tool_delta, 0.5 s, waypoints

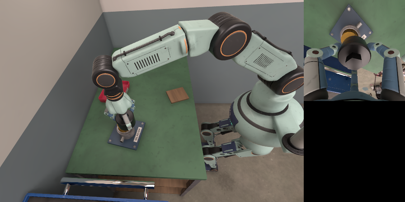R -147 512 319, 1 100 -1, 100 -1 -4, 71, tips 0 -43 146, 37 22 146, -38 22 146. Base. Camera 671, -5 78 62, 100 6 0

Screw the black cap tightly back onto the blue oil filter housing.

R508479501501500503485t500525493i470483489m530480488 B500500500
